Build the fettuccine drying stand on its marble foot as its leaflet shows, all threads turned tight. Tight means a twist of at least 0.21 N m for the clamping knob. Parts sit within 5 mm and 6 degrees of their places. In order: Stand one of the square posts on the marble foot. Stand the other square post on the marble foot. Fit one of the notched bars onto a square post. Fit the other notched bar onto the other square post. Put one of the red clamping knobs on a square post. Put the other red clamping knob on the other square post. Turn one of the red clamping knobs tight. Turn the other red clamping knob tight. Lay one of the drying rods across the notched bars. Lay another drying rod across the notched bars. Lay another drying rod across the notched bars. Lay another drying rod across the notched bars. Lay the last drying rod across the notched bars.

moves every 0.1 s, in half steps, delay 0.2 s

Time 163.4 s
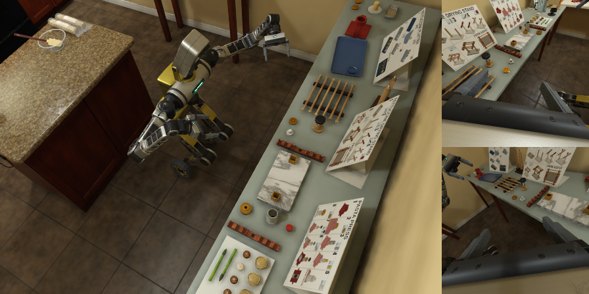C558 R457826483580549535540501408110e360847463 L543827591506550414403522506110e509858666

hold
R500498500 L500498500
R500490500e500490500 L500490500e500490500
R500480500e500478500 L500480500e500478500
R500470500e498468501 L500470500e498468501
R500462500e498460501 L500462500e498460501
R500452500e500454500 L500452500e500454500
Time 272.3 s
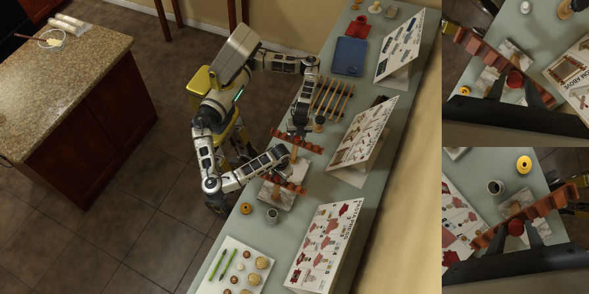C558 R529834413501600500428500570040e463792385 L556834464500600500600500501041e574788533

R500500500500406500500 L500500500498400501500
R500500500500404500500 L500500500498396501500
R500500500500404500500 L501500502500396500500e500488504
R500500500499404498500e500496500 L500500500500396500500
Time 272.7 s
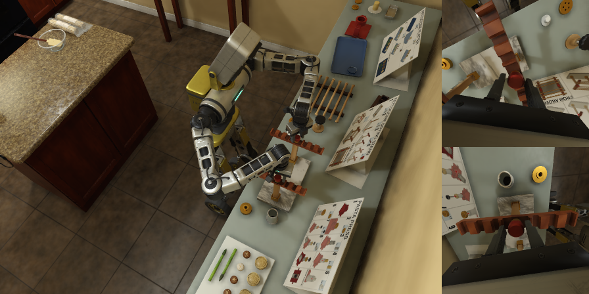C558 R529834413500600500402500518040e463792385 L556834464500600500580500560041e574787534

R500500500499404498500 L500500500500396500500
R500500500500402500500 L500500500500396500500
R500502500500402500500 L500500500500396500500
R500500500500404500500 L500500500500396500500
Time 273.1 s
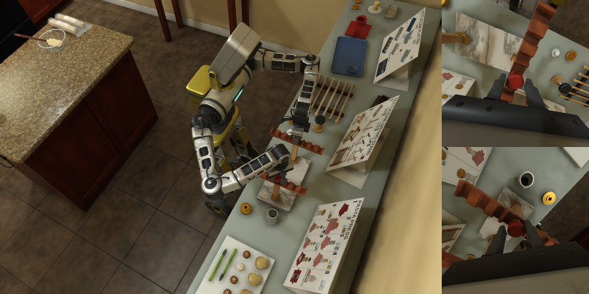C558 R529834413500600500414501449040e463792385 L556834464500600500516500599041e574785534

R500500500499404498500 L500500500500396500500
R500500500499402498500 L500500500499398498500
R500500500500402500500e499492498 L500500500497398499500
R500500500498404501500 L500500500498396501500
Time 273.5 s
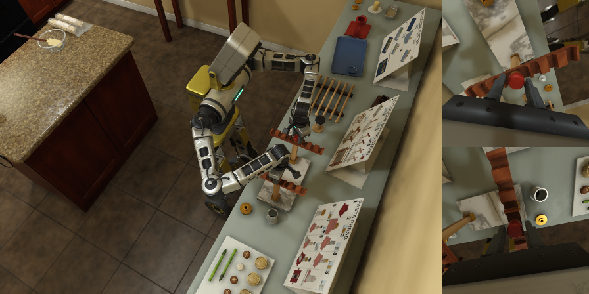C558 R529835413501600500469501405040e463793385 L556834464500600500443500582041e574784534

R500500500500404500500 L500500500500396500500
R500500500500404500500 L500500500500396500500
R500500500500404500500 L500500500500396500500
R501500502499402498500 L500500500500396500500
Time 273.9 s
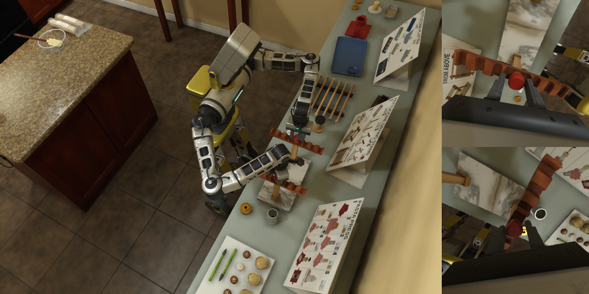C558 R529835413500600500538500408040e463792386 L556834464500600500402500520041e574784534

R500500500499402498500 L500500500500396500500
R499500498500404500500 L500500500500396500500
R500500500500404500500 L500500500499396498500
R501500502500402500500 L500500500499396498500e498486501
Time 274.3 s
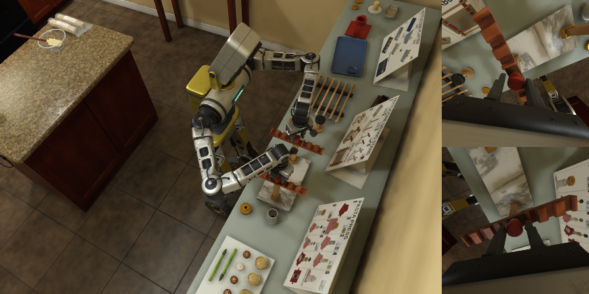C558 R529835413501600500590499456040e463793386 L556834464500600500416500446041e574783534

R500500500500402500500 L500500500498396501500
R500500500498404501500 L500500500498396501500
R500500500498404501500e499492498 L500500500500396500500
R500500500500404500500 L500500500500398500500
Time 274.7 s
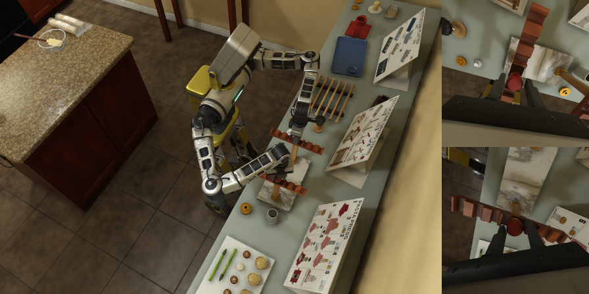C558 R529835413500600500594500534040e464794386 L556834464500600499487500401041e573780534

R499500498500404500500 L500500500500398500500
R500500500500402500500 L500500500500396500500
R500500500500402500500 L500500500500396500500
R500500500500410500500 L500500500500404500500
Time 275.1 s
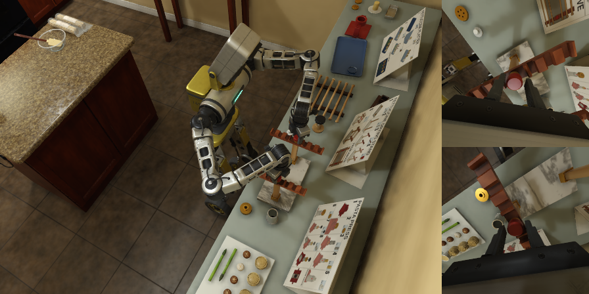C558 R529835413500600500556500583040e464793386 L556834464500600500551500414041e573779534

R500500500500444500500 L500500500500438500500
R500500500500478500500
hold
hold
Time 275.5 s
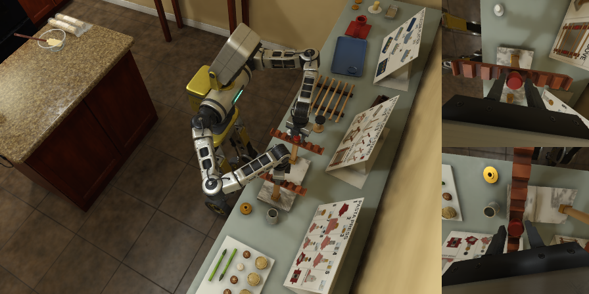C558 R529835413500600500515500599040e464793386 L556834464500600500584500446041e573778534

hold
hold
hold
L498500501
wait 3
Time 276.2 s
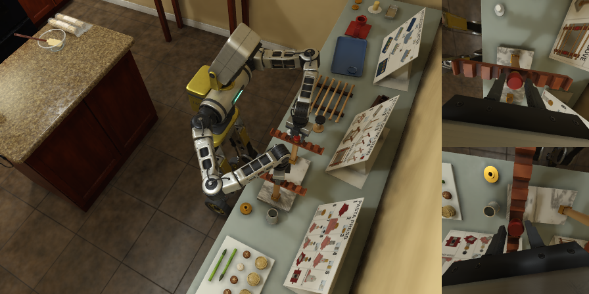C558 R529835413500600500515500599040e464794386 L556834464500600500584500446041e573778534

R500500500500500500479 L501500502500500500478
hold
L500500500
hold
hold
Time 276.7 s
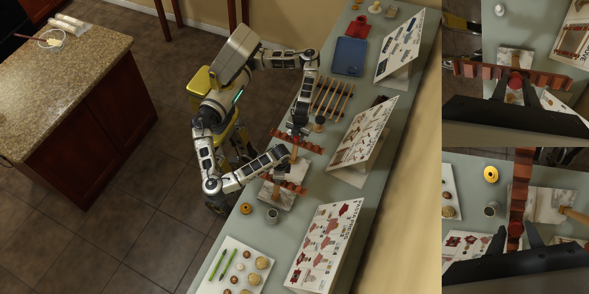C558 R529835413500600500515500599032e464794386 L556834465500600500584500446030e573778534

hold
R500500500500522500500 L500500500500522500500
R500500500500560500500 L500500500500562500500
R500500500500588500500 L500500500500592500500
